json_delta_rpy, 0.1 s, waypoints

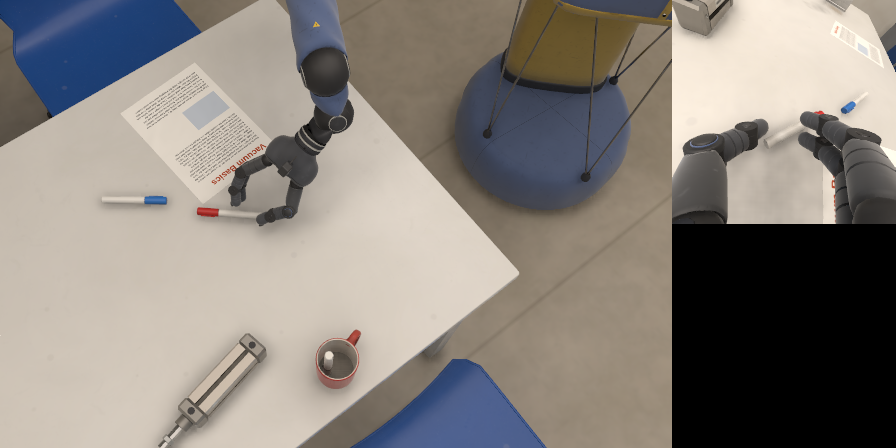R 733 -781 53, 53 -55 -65, -50 -82 29, 40, tips 0 -32 177, 15 30 178, -15 31 178. Camera 1332 -573 1421, -39 -2 -92, -13 99 3

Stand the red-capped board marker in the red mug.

{"arm": {"position": {"x": 1.6, "y": 0.2, "z": -8.1}, "rotation": {"roll": 0.1, "pitch": -0.3, "yaw": 0.0}, "grip": 0.26, "thumb": {"thumb_x": 0.0, "thumb_y": -0.1, "thumb_z": 0.0}, "index": {"index_x": 0.0, "index_y": -0.4, "index_z": 0.1}, "middle": {"middle_x": 0.0, "middle_y": 0.0, "middle_z": -0.1}}}
